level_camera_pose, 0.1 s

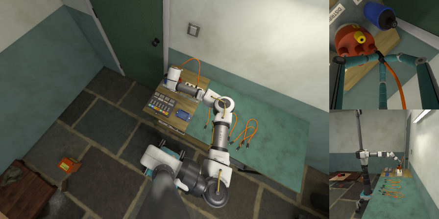R 95 907 693, 12 77 63, 9 -64 77, 12, tips 0 -21 200, 9 1 196, -8 1 196. Base. Camera 1070, 0 93 36, 100 0 0
R524727423512577563509436577012t500500500i500500500m500500500 B500500500

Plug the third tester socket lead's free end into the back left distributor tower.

R524728423513577562508436577012t500502499i482497493m517495494
